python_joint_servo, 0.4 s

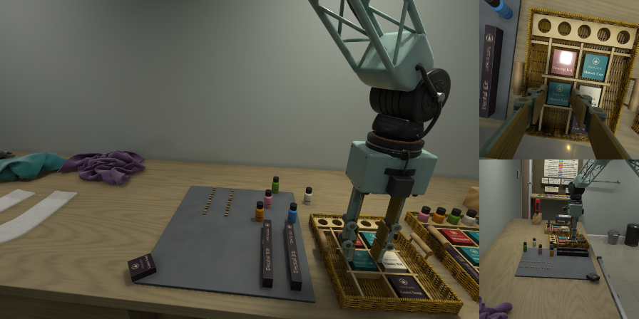R joints 63 50 80 0 50 -66, 450 -813 56, 0 0 -100, 7 -100 0, 52. Torso joints 59. Base. Camera 7 -571 442, 92 9 -39, 10 -99 2
arm.servo_j([1.093, 0.880, 1.399, -0.004, 0.866, -1.155])
arm.gripper.move(0.052)
torso.move(0.059)
base.move(0.000, 0.000, 0.000)

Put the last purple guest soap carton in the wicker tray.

arm.servo_j([1.075, 0.776, 1.521, -0.001, 0.848, -1.040])
arm.gripper.move(0.064)
